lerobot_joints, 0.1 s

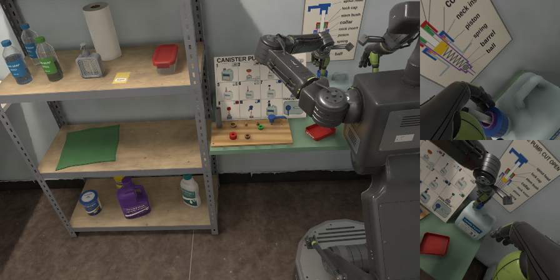R joints 126 15 -79 131 -84 98 -64, 281 3 1078, 0 0 -100, 100 0 0, 96, tips 15 -12 123, 21 106 124, 4 106 125, -13 107 122, -28 104 102. L joints 104 28 -110 94 70 -53 59, 570 65 922, 0 0 -100, -95 30 0, 51, tips 15 -14 124, 24 -79 126, 6 -79 126, -10 -40 66, -21 -40 59. Torso joints 360. Base. Camera -793 560 1742, 76 3 -65, -4 -100 -9
{"right_j1.pos": 126.2, "right_j2.pos": 15.0, "right_j3.pos": -79.4, "right_j4.pos": 130.9, "right_j5.pos": -83.8, "right_j6.pos": 98.1, "right_j7.pos": -63.7, "right_grip.pos": 100, "right_thumb_x.pos": 15.0, "right_thumb_y.pos": -12.0, "right_thumb_z.pos": 123.1, "right_index_x.pos": 21.1, "right_index_y.pos": 105.6, "right_index_z.pos": 124.2, "right_middle_x.pos": 4.0, "right_middle_y.pos": 106.3, "right_middle_z.pos": 125.3, "right_ring_x.pos": -12.5, "right_ring_y.pos": 106.7, "right_ring_z.pos": 121.6, "right_little_x.pos": -28.1, "right_little_y.pos": 104.4, "right_little_z.pos": 102.2, "left_j1.pos": 104.1, "left_j2.pos": 28.4, "left_j3.pos": -109.6, "left_j4.pos": 93.7, "left_j5.pos": 70.1, "left_j6.pos": -52.9, "left_j7.pos": 58.5, "left_grip.pos": 53, "left_thumb_x.pos": 15.3, "left_thumb_y.pos": -13.7, "left_thumb_z.pos": 124.1, "left_index_x.pos": 23.9, "left_index_y.pos": -79.4, "left_index_z.pos": 125.7, "left_middle_x.pos": 6.2, "left_middle_y.pos": -79.4, "left_middle_z.pos": 125.5, "left_ring_x.pos": -10.1, "left_ring_y.pos": -40.4, "left_ring_z.pos": 65.5, "left_little_x.pos": -21.1, "left_little_y.pos": -39.7, "left_little_z.pos": 59.0, "t1.pos": 359.9, "forward.pos": 0.0, "left.pos": 0.0, "turn_left.pos": 0.0}

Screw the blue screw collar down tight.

{"right_j1.pos": 126.3, "right_j2.pos": 15.1, "right_j3.pos": -79.4, "right_j4.pos": 130.8, "right_j5.pos": -83.8, "right_j6.pos": 98.1, "right_j7.pos": -63.7, "right_grip.pos": 100, "right_thumb_x.pos": 14.9, "right_thumb_y.pos": -12.0, "right_thumb_z.pos": 123.1, "right_index_x.pos": 21.1, "right_index_y.pos": 105.6, "right_index_z.pos": 124.3, "right_middle_x.pos": 3.9, "right_middle_y.pos": 106.3, "right_middle_z.pos": 125.3, "right_ring_x.pos": -12.6, "right_ring_y.pos": 106.7, "right_ring_z.pos": 121.6, "right_little_x.pos": -28.2, "right_little_y.pos": 104.3, "right_little_z.pos": 102.2, "left_j1.pos": 105.4, "left_j2.pos": 21.7, "left_j3.pos": -110.9, "left_j4.pos": 92.6, "left_j5.pos": 65.7, "left_j6.pos": -67.8, "left_j7.pos": 86.3, "left_grip.pos": 53, "left_thumb_x.pos": 15.6, "left_thumb_y.pos": -13.8, "left_thumb_z.pos": 124.1, "left_index_x.pos": 23.6, "left_index_y.pos": -80.0, "left_index_z.pos": 125.7, "left_middle_x.pos": 6.2, "left_middle_y.pos": -79.9, "left_middle_z.pos": 125.5, "left_ring_x.pos": -10.1, "left_ring_y.pos": -39.9, "left_ring_z.pos": 66.1, "left_little_x.pos": -21.3, "left_little_y.pos": -38.7, "left_little_z.pos": 59.8, "t1.pos": 359.4, "forward.pos": 0.0, "left.pos": 0.0, "turn_left.pos": 0.0}
